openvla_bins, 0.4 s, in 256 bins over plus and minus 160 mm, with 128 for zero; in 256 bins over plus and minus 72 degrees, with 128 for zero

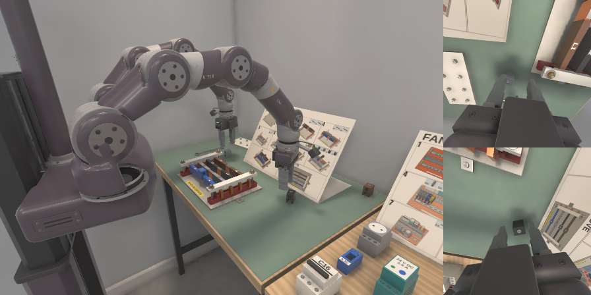R 218 118 813, 6 92 38, 52 -35 78, 46. L 27 -25 1138, 5 93 36, -83 24 -50, 45. Base. Camera 1361, -6 -92 -38

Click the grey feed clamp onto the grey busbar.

128 129 130 128 126 127 124 133 139 144 128 137 132 123 128 128 128
